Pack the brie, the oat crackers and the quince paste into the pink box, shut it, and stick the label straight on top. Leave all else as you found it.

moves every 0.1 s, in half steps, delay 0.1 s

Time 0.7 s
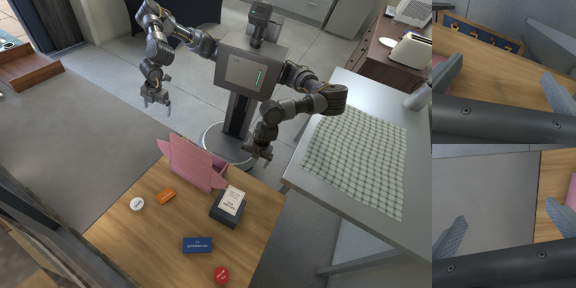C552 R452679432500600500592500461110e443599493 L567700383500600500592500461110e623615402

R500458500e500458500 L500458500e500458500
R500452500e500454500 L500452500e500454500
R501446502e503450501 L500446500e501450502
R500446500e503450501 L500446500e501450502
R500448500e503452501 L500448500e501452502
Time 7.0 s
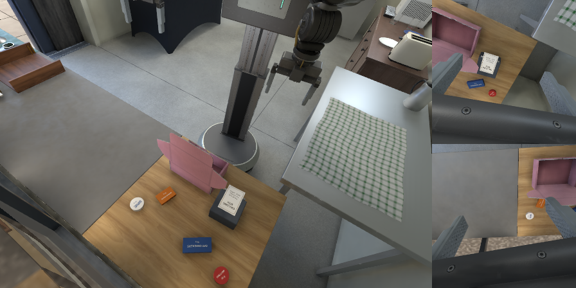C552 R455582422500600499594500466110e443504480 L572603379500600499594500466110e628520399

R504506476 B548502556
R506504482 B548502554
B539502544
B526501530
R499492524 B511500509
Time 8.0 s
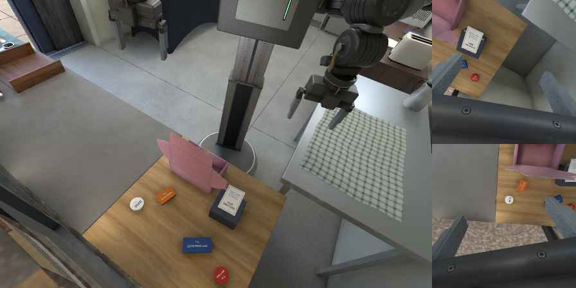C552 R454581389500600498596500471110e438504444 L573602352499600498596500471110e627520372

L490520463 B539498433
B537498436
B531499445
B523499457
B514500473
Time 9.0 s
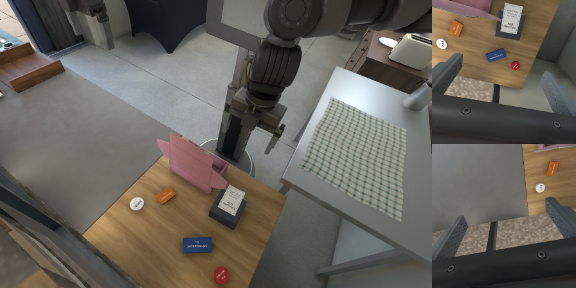C552 R426581397499600499587500450110e422504457 L534602334499600499587500450110e590520344

hold
hold
hold
hold
L515492513
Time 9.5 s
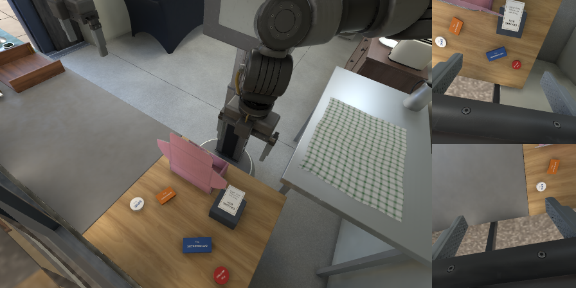C552 R422584394500600501587500450110e422504456 L530605331500600500587500450110e589520344

hold
R498508492500498500497 L495506494500502500497
R500524482499492498500 L486518485499506503500
R513536476495484498500 L487528477497512504500
R530550470490476498497 L491538473495520509497
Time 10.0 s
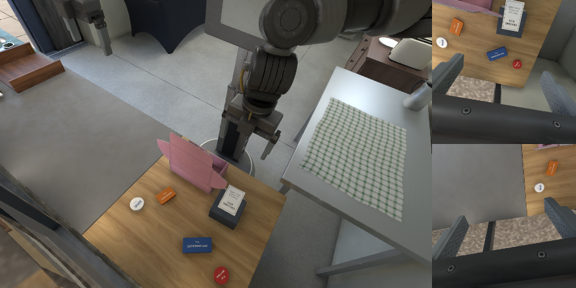C552 R424587392501600499589499455107e421506455 L530607329499600499585501447107e590522343

R541560466487470500500 L491548469493528512500
R547570459484466499497 L489556463492532515497
R546576453484464499500 L483562457491532513500
R544580449485462496497e495544467 L478564455490532516497
R542580449485462496500 L477564453490534516500
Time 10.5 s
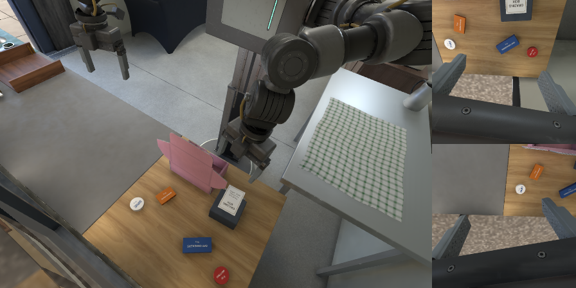C552 R435604382504599487598494482098e419516448 L526621320487599495568505426098e592532339

R543578452484462499497 L481562456490534516497e510542488
R549574454482462500500 L483562460490534516500e506542490
R550574456484462499500 L483562461490534516497
R547576455483462497500 L483562460492532515500
R546578453483462497500 L480562459492532515497
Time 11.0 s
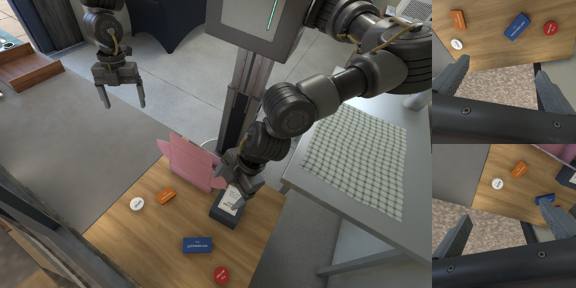C552 R447623370511597477598493516095e419529439 L522636310472596493542506410092e593544337

R546578453483462497500e511558463 L479562457490534516500
R546576453484462499500 L480562459489534514497
R547576455484464499500 L483558461489532514500
R548576457484464499500 L485554465491530513497
R546576458484464499500 L487548469493526512500
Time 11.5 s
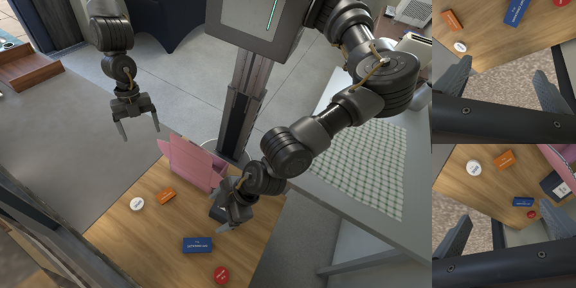C552 R458643359521593469588495547095e423545430 L517652300459591496515502401083e590557336

R544570458486464498500e521574470 L489536477494520510497
R538562464488468497500 L491522486496512506500e493530504
R527546473490478498500 L496508495497506504497e500518500
R517530485493486499500 L500502500
R508510494496494500500 L503498501500500500497
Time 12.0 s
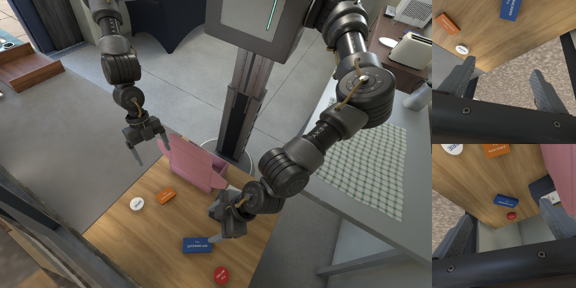C552 R467656350530589467574499567095e428559424 L515657296455589498504500400077e588564337

hold
R500498500
hold
hold
hold
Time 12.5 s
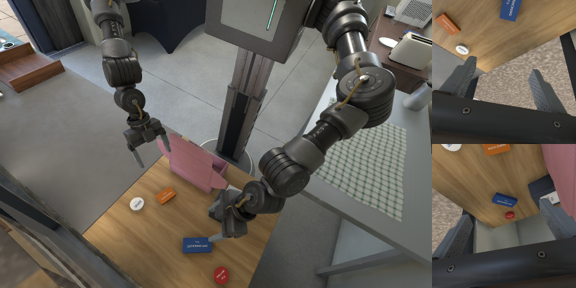C552 R467657350531589466574500567095e429560423 L515657296455589498505500400074e588564337

R501500502 L500500500500500500497
R501508502e500508500 L500506500500500500497e501508502
R500520500e500520500 L500518500e502518499
R500532500e500534500 L500532500e503532501
R500542500e500542500 L500542500e502542499
R499550498e500550500 L500552500e500550500
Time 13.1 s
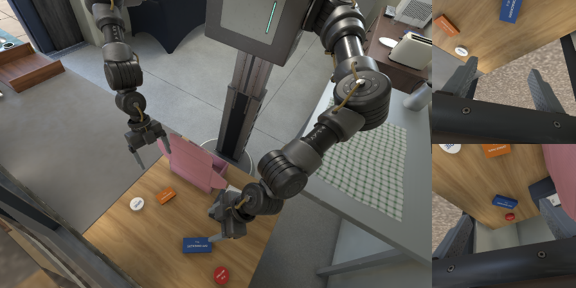C552 R467661350531589466574500567095e429565423 L515661296455589498505500400071e588570337

R500560500e502558499 L501562502e498558501
R500560500e502560499 L500560500e498558501
R501554502e500554500 L500552500e500552500
R500552500e500552500 L500550500e502550499
R500548500e500548500 L500548500e502550499
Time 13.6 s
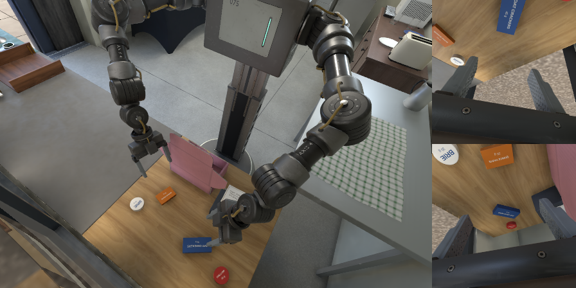C552 R467676350531589466574500567095e429579423 L515676296455589498505500400071e588583337

R500548500e500548500 L500548500e502550499
R501550502e500550500 L500550500e500550500
R501548502e500550500 L500550500e502548499
R500552500e500552500 L500552500e500550500
R500546500e500548500 L498546501e502548499
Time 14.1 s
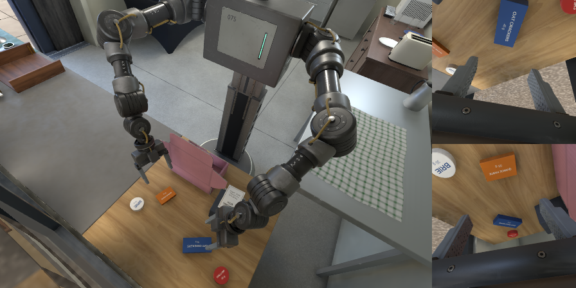C552 R467688350531589466574500567095e429592423 L515688296455589498505500400071e588596337

R500550500e500550500 L501548502e502550499
R500546500e498548501 L500546500e502548499
R500550500e500550500 L500550500e502550499
R500546500e500548500 L500548500e502548499
R501544502e498546501 L501544502e504546498
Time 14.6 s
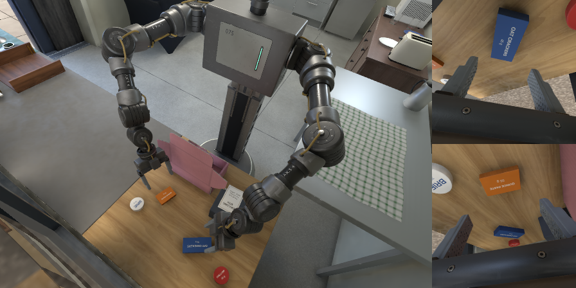C552 R467700350531589466574500567095e429604423 L515700296455589498505500400071e588609337

R501534502e498538501 L500534500e504536498
R500522500e498524501 L500520500e503522501
hold
hold
hold
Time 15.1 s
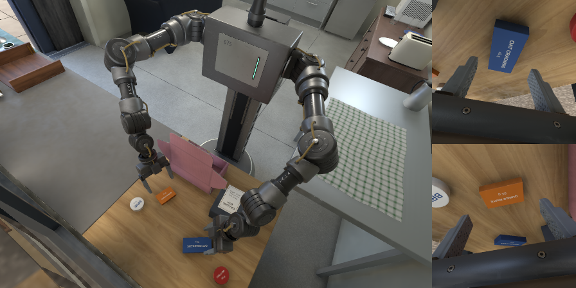C552 R467706350531589466574500567095e429609423 L516706296455589498505500400071e588613337

hold
hold
R505514496 L493514499
R509526491 L486526498
R513542485 L479542497
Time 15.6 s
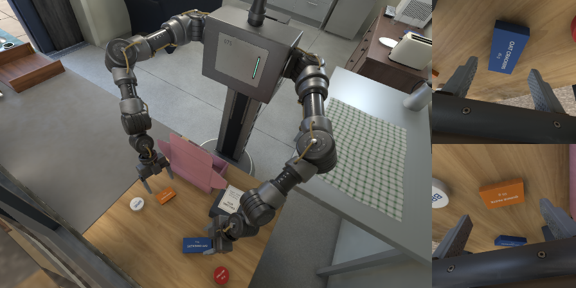C552 R468709349531589466574500567095e430611422 L514709296455589498504500400071e586616337

R513550480500502500497 L473550495500498500497
R514550482500502500496 L474550497
R513542485 L477542498
R512534488 L483534497498500501497
R511528490498500501497 L487528500
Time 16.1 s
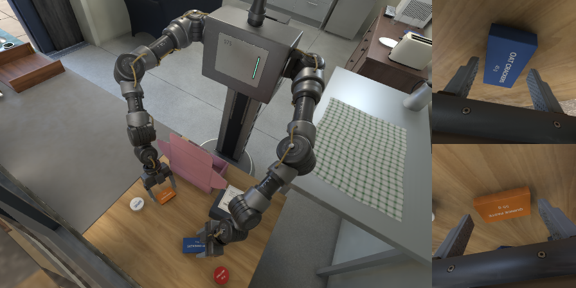C552 R471720345531589466574500567091e436621419 L508720295455589498505500400065e576626341

R505516493 L493518499498500501497
R501506497500500500497 L496506500500500500500
L500500500500500500497
R501500502500500500497
L500500500500500500497
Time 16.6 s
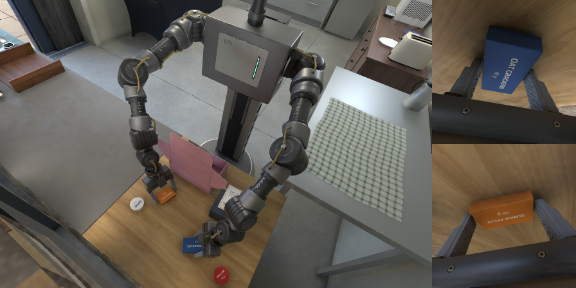C552 R472722344531589466574500567082e438623418 L507722295454589498505500400059e574629343

R500500500500500500497
L500500500500500500497
R500500500500500500497
L500498500500500500497
R500498500500500500497
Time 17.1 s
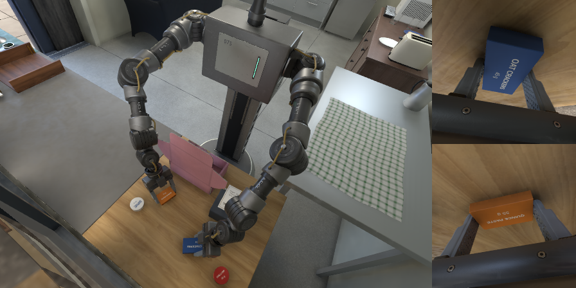C552 R472722344530589466574500567076e438623418 L507722295454589498505500400051e574629343

L500500500
L501500502500500500497
R500500500500500500497
hold
hold
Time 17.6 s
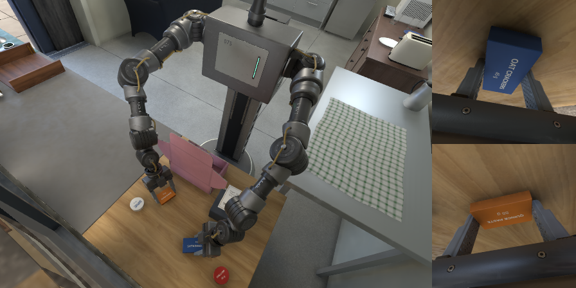C552 R472722344531589466574500567073e438623418 L507722295454589498505500400050e574629343

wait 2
R501496502 L500496500
R501488502e503484496 L500488500e500486500
R500478500e503472496 L500478500e500476500
R500466500e504464498 L500466500e500464500
R501456502e498458501 L501456502e502458499
R500442500e496448502 L500442500e505446497
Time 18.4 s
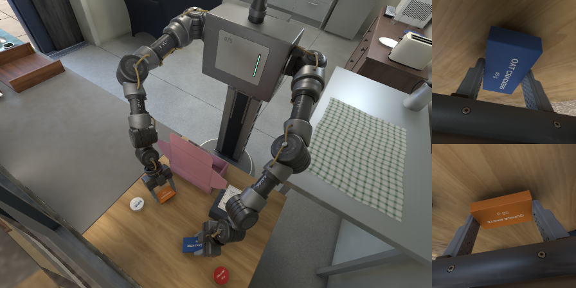C552 R472717344531589466574500567073e438616418 L507717295454589498505500400050e574622342

R501442502e496446502 L501442502e505446497
R500448500e500448500 L500448500e502448499
R500454500e500454500 L501454502e500454500
R500456500e500456500 L500456500e500454500
R498456501e500456500 L500456500e500456500
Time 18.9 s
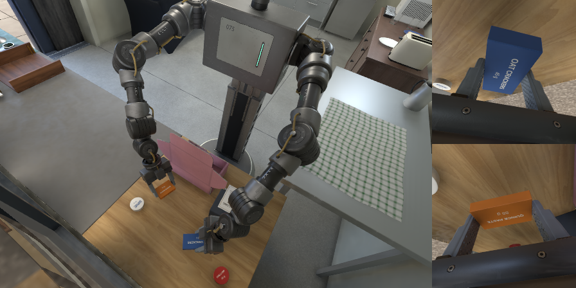C552 R472704344531589466574500567073e438604418 L507704295454589498505500400050e575609342

R498456501e500456500 L500456500e500456500
R500456500e500458500 L500456500e500458500
R501458502e500460500 L500458500e500460500
R500460500e500460500 L500460500e500460500
R500462500e500462500 L500460500e500462500
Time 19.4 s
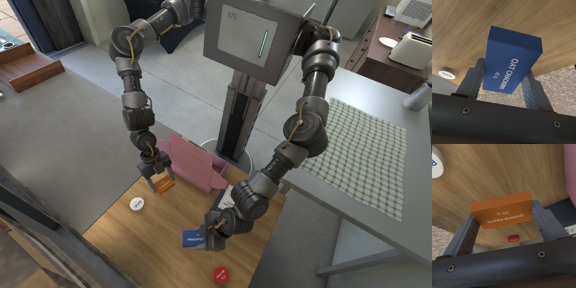C552 R472693344530589466574500567073e438593418 L507693295454589498505500400050e575599342

R500462500e502462499 L499460503e500462500
R501458502e500458500 L500458500e500458500
R501460502e500460500 L501462502e498460501
R500458500e500458500 L501458502e500460500
R500456500e500456500 L500456500e500456500
